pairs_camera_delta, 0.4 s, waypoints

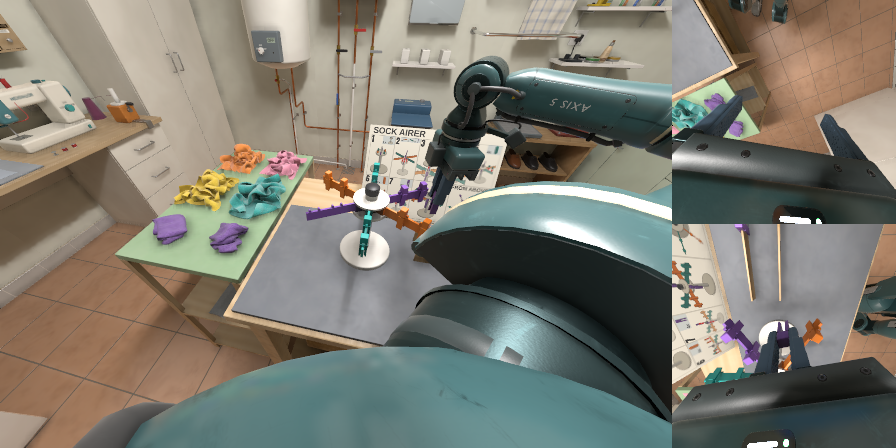R 218 -61 480, 1 72 70, 1 70 -72, 15. L -409 6 49, 0 72 69, -74 46 -48, 110. Base. Head -42 44. Camera 544, 0 -72 -69

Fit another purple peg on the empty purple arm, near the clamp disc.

R: position x=-99 y=-47 z=-31 rotation rx=-0.3 ry=-6.2 rz=-6.1 grip=-15 | L: position x=+0 y=+0 z=+0 | base forward=+0 left=+0 turn_left=+0.0 | head pan=+0.1 tilt=+0.0
